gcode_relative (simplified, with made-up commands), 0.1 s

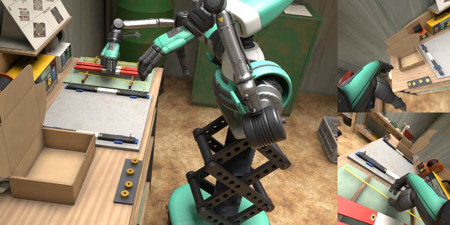R 514 -345 918, 4 11 -99, 32 94 11, 13, tips 15 32 124, 24 61 126, 6 61 125, -10 40 66, -21 39 59. L 413 323 1268, 0 0 -100, -100 0 0, 96, tips 15 12 123, 21 -106 124, 4 -106 125, -13 -107 122, -28 -104 102. Base. Camera 589 1151 1701, -20 -81 -55, -98 18 9

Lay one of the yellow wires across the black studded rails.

T1 G91 G1 X-0.5 Y-0.4 Z-3.7 A0.0 B0.0 C-0.3 S14.1
